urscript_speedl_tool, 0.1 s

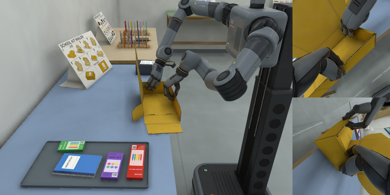R 20 578 1310, -55 84 7, 0 9 -100, 4, tips 15 46 122, 25 67 124, 6 68 124, -14 68 120. L 140 568 1164, 17 98 1, 98 -17 -5, 0, tips 17 -39 123, 24 -54 124, 6 -52 124, -13 -49 120. Base. Camera 1470, 0 44 90, 100 0 0

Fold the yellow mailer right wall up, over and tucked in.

speedl(in_tool([-0.012, -0.008, 0.004, -0.03, -0.71, 0.02]), a=5) # right
rq_move(255) # right
set_thumb([0.000, 0.000, 0.000]) # right
set_index([0.000, 0.000, 0.000]) # right
set_middle([0.000, 0.000, 0.000]) # right
set_ring([0.000, 0.000, 0.000]) # right
speedl(in_tool([0.000, 0.000, 0.000, 0.00, 0.00, 0.00]), a=5) # left
rq_move(255) # left
set_thumb([0.000, 0.000, 0.000]) # left
set_index([0.000, 0.000, 0.000]) # left
set_middle([0.000, 0.000, 0.000]) # left
set_ring([0.000, 0.000, 0.000]) # left
set_base([0.000, 0.000, 0.00])
